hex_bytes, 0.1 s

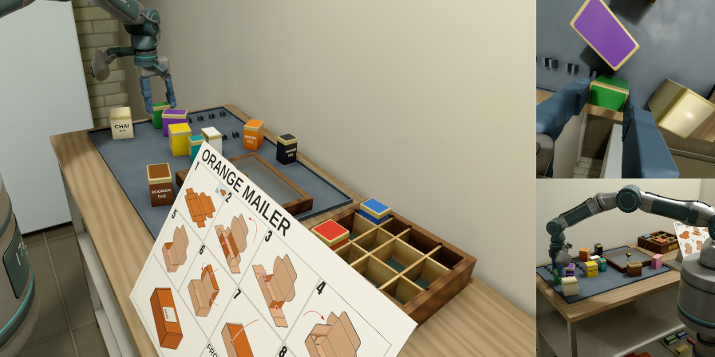R -328 495 1217, 1 100 -1, -86 0 -51, 53. Base. Camera 565, 2 51 86, 100 -4 0

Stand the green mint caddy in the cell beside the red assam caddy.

80280176A80080080085D800800800
